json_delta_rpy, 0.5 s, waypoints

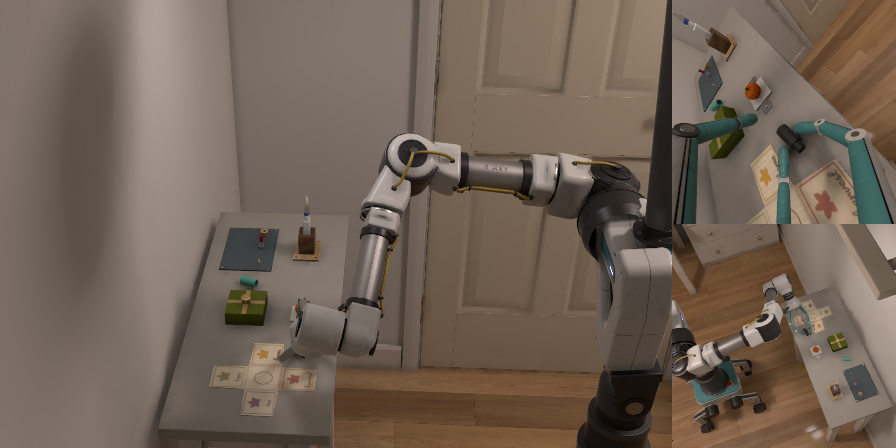R 631 -100 23, 16 -69 -71, -16 69 -71, 48, tips 0 -47 200, 19 11 199, -19 11 200. Base. Camera 502 1375 1301, 3 -83 -56, -100 -4 0

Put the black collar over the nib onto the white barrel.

{"arm": {"position": {"x": 1.2, "y": -3.5, "z": -3.3}, "rotation": {"roll": 0.0, "pitch": -0.1, "yaw": 0.0}, "grip": 0.25, "thumb": {"thumb_x": 0.0, "thumb_y": 0.6, "thumb_z": 0.0}, "index": {"index_x": -2.0, "index_y": -1.0, "index_z": 1.0}, "middle": {"middle_x": 3.0, "middle_y": -1.0, "middle_z": 1.0}}, "base": {"forward": 0.0, "left": -0.1, "turn_left": 0.0}}
